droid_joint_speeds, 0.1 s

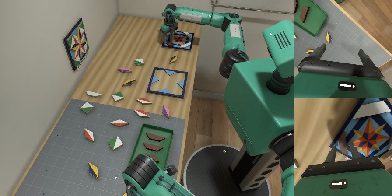R joints 98 119 -94 89 -93 92 41, 209 -811 43, 0 1 -100, -94 -33 0, 46. L joints 110 42 -96 93 105 -97 51, 610 227 211, 0 0 -100, 0 100 0, 110. Torso joints 545. Base. Camera 645 460 975, -14 -64 -76, -97 22 -1

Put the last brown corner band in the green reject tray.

[-0.01, 0.00, -0.11, -0.01, 0.01, -0.12, -0.01, 0.58, 0.00, 0.00, 0.00, 0.00, 0.00, 0.00, 0.00, 0.00, 0.000, 0.000, 0.000, 0.00]
